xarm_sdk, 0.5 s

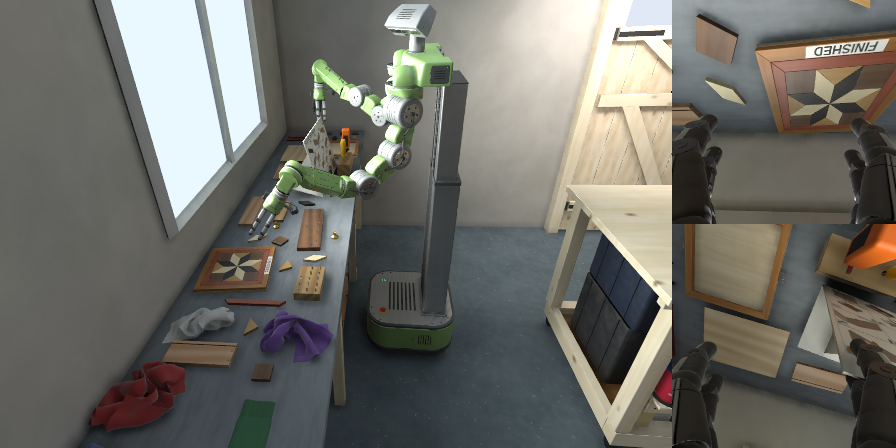R 537 -536 1111, 9 -6 -99, -33 94 -9, 126, tips 19 -74 146, 18 74 147, -18 74 147, -18 -74 147. L 603 459 971, 56 0 -83, 0 100 0, 126, tips 18 74 147, 18 -74 147, -18 -74 147, -18 74 147. Base. Camera 124 1699 1729, 13 -85 -51, -99 -13 -5
right.set_servo_cartesian([537.4, -535.9, 1111.1, -174.9, 3.8, -160.1])
right.set_gripper_position(850)
right.move_thumb(18.9, -74.3, 146.2)
right.move_index(18.4, 73.7, 146.7)
right.move_middle(-18.4, 74.1, 146.8)
right.move_ring(-18.4, -73.8, 146.7)
left.set_servo_cartesian([602.8, 459.2, 970.9, 179.8, 34.3, 180.0])
left.set_gripper_position(850)
left.move_thumb(18.4, 74.0, 146.6)
left.move_index(18.4, -74.0, 146.6)
left.move_middle(-18.4, -74.1, 146.6)
left.move_ring(-18.4, 74.0, 146.6)
base.move(0.0, 0.0, 0.0)

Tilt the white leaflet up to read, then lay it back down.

right.set_servo_cartesian([573.7, -535.2, 1101.3, -175.1, 2.9, -160.2])
right.move_thumb(18.8, -74.4, 146.1)
right.move_middle(-18.4, 74.4, 146.3)
right.move_ring(-18.4, -73.6, 146.7)
left.set_servo_cartesian([602.8, 459.3, 971.1, 179.8, 34.3, 180.0])
left.move_index(18.4, -74.1, 146.5)
base.move(0.0, 0.1, 0.0)
